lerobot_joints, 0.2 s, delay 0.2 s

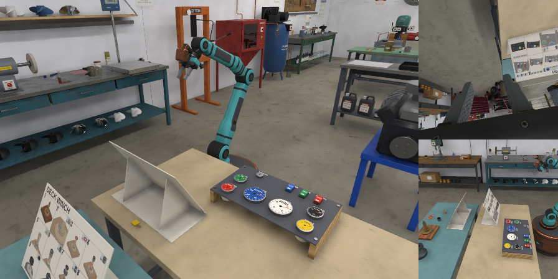R joints 0 -36 101 0 70 0, 386 0 1257, 70 0 -72, 0 100 0, 46. Base. Camera 1420 1128 1603, -67 -60 -44, -66 75 -1
{"j1.pos": -0.2, "j2.pos": -35.7, "j3.pos": 101.3, "j4.pos": 0.0, "j5.pos": 70.2, "j6.pos": 0.3, "grip.pos": 42, "forward.pos": 0.0, "left.pos": 0.0, "turn_left.pos": 0.0}

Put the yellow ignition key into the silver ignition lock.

{"j1.pos": -0.2, "j2.pos": -35.7, "j3.pos": 101.3, "j4.pos": -0.1, "j5.pos": 70.2, "j6.pos": 0.3, "grip.pos": 42, "forward.pos": 7.3, "left.pos": -11.7, "turn_left.pos": 1.1}
